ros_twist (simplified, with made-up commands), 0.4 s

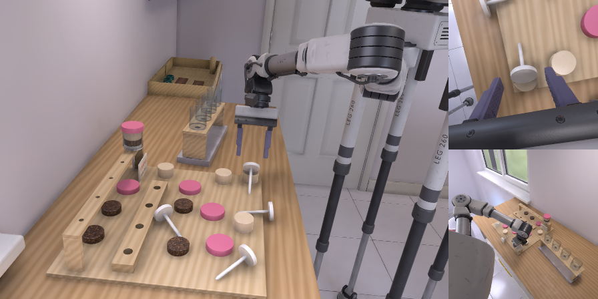R 574 -105 98, 23 32 -92, 81 -59 0, 61. Base. Camera 1143 601 515, -51 -75 -42, -84 53 7

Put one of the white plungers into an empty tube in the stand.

twist: {linear: {x: -0.003, y: -0.001, z: -0.026}, angular: {x: 0.00, y: 0.00, z: 0.00}}
gripper: {position: 0.061}
cmd_vel: {linear: {x: 0.000, y: 0.000}, angular: {z: 0.000}}
